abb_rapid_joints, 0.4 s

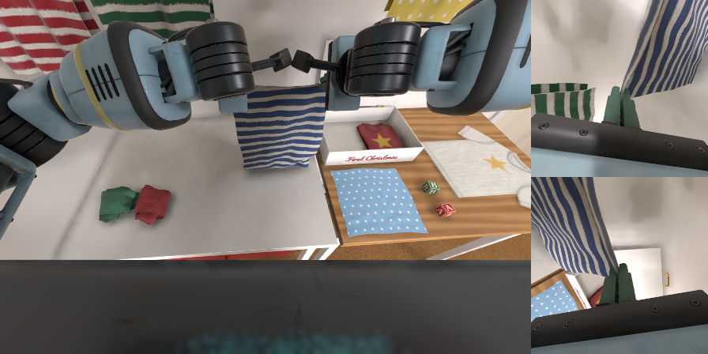R joints 126 38 -103 118 47 -73 -2, 570 -132 489, 81 5 -59, 58 3 81, 2. L joints 103 22 -77 112 35 -99 -9, 562 63 491, 81 6 -58, -58 -3 -81, 2. Torso joints 470. Base. Head 0 55. Camera 144 0 737, 57 0 -82, 0 -100 0
T_ROB_R: MoveAbsJ [126.2,38.0,-103.1,118.4,46.7,-72.7,-2.3], vmax, fine, tool0;
T_ROB_R: g_MoveTo 2.0;
T_ROB_L: MoveAbsJ [103.2,22.3,-76.7,111.9,34.6,-99.5,-8.9], vmax, fine, tool0;
T_ROB_L: g_MoveTo 2.0;
Set_torso [469.7];
Set_base [0.0,0.0,0.0];
Set_head [0.0,54.9];

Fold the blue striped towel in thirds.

T_ROB_R: MoveAbsJ [123.8,39.5,-104.1,124.5,50.6,-75.6,0.2], vmax, fine, tool0;
T_ROB_R: g_MoveTo 3.0;
T_ROB_L: MoveAbsJ [98.5,22.2,-76.4,117.3,38.6,-104.4,-4.3], vmax, fine, tool0;
T_ROB_L: g_MoveTo 3.0;
Set_base [0.0,0.2,0.0];
Set_head [0.0,54.8];
